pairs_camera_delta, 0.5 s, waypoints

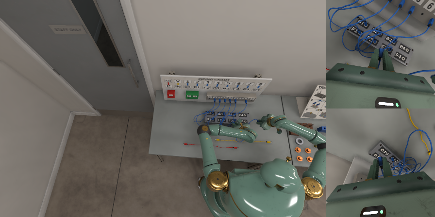R 708 100 1381, -14 8 99, -62 77 -15, 13. L 535 115 1402, -10 -29 95, 97 -25 3, 13. Base. Camera 1520, -8 -40 -91

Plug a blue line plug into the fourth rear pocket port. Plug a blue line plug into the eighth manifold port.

R: position x=-21 y=-58 z=+81 rotation rx=+11.8 ry=-15.4 rz=+16.0 grip=-13 | L: position x=+68 y=-60 z=-7 rotation rx=+2.6 ry=+8.0 rz=+17.6 grip=-13 | base forward=+0 left=+0 turn_left=+0.0
